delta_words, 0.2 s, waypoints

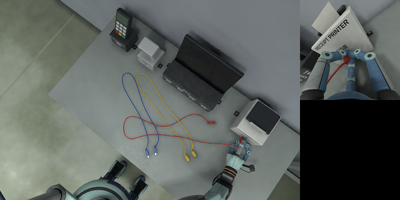R 434 1156 -7, 51 16 85, 23 92 -32, 0, tips 0 -9 143, 2 1 140, -6 9 144. Base. Camera 1199, -2 99 17, 100 2 0

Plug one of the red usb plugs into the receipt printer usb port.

R right 6 away 10 tipaway 0 open 25t500524484i477487479m527478474 B500500500
